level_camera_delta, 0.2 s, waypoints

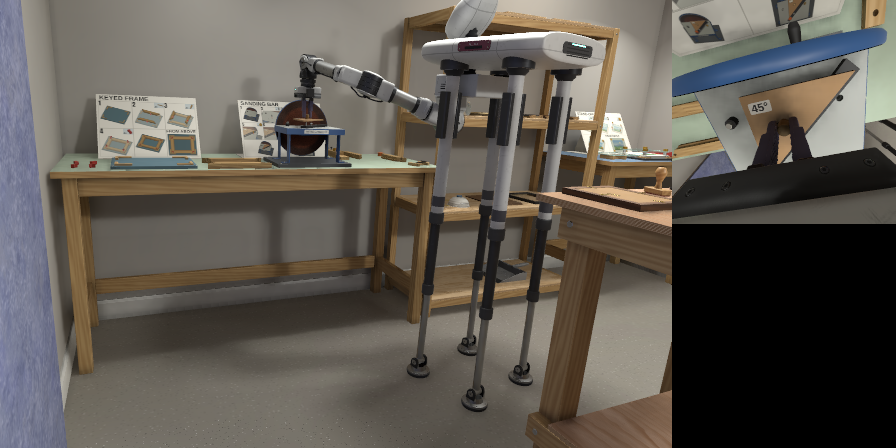R -126 74 2243, 0 100 0, 92 0 38, 16. Base. Camera 1111, 1 25 97, 100 -5 0

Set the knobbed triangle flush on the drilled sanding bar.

R497509509500500500484
